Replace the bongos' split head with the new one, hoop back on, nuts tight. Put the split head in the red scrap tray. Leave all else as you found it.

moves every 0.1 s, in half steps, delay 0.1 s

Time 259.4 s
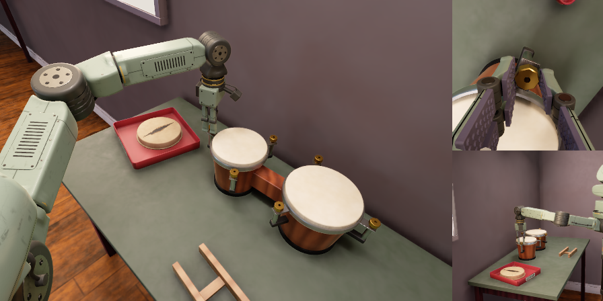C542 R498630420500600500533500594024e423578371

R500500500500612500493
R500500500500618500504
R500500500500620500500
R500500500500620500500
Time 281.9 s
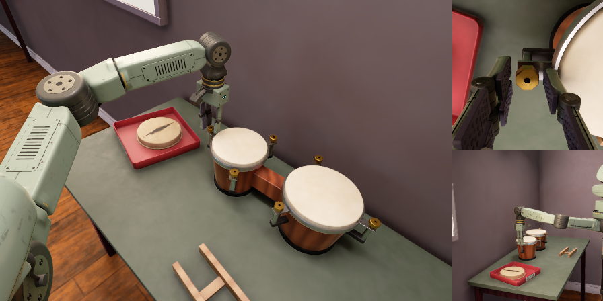C542 R498631420500600500580500440030e423583372

R500500500500414500500
R500500500500404500500
R500500500500426500500
R500500500500462500500
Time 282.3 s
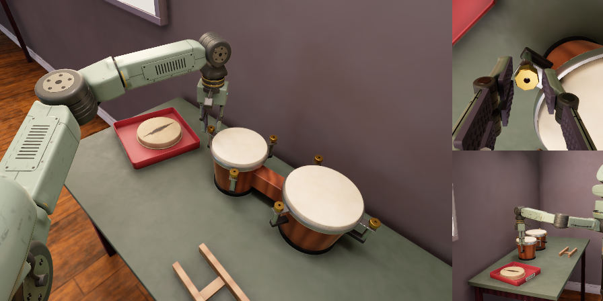C542 R498631420499600500600501495030e423582372

hold
hold
R500500500500500500485
hold
hold
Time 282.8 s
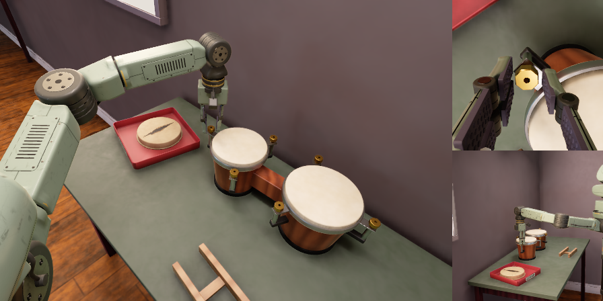C542 R498631420499600500600501505029e423582372

hold
hold
hold
hold
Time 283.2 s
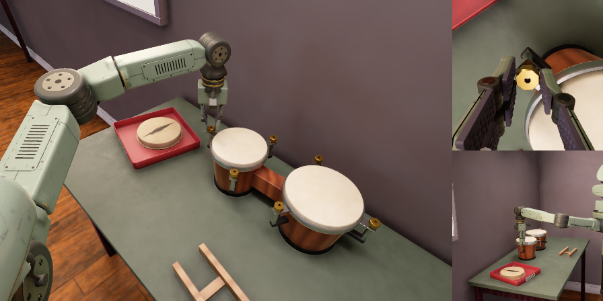C542 R498631420499600500600501505024e423582372

hold
R500498500501512498500
R500498500501534498500
R500498500498552499500
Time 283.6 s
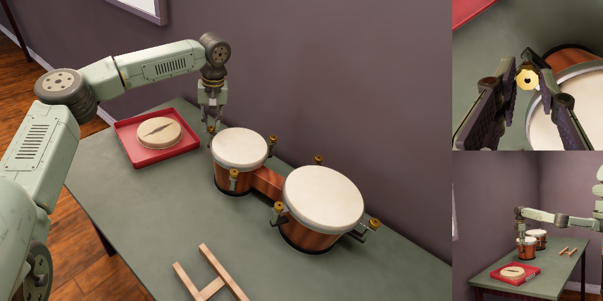C542 R498631420499600500600501502023e423582372

R500498500498558499500
R501498498500546500500
R500498500501524498500
hold
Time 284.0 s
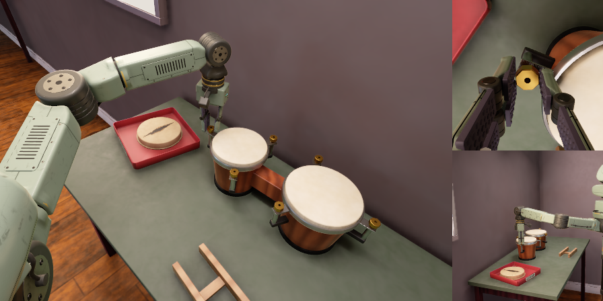C542 R498631420499600500595501468023e423582372

hold
R501498498500502500500
hold
R500498500500512500500
R500498500500528500500
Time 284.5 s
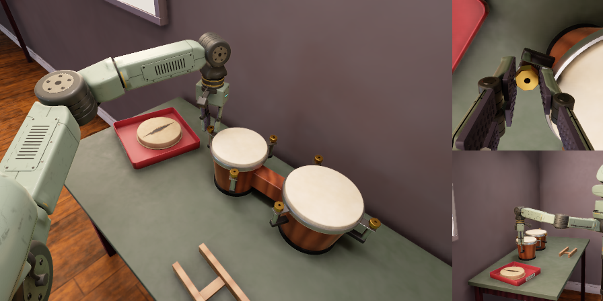C542 R498631420500600500593500465023e422583372

R498498499500542500500
R498500499500548500500
R498500499500538500500
R500500500499520502500
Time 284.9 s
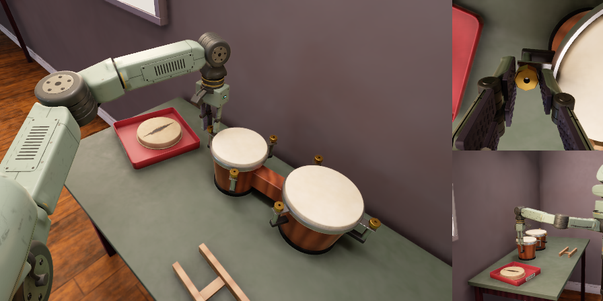C542 R498631420500600500580500440024e422583372

hold
hold
R500500500500502500510
R500500500500502500506
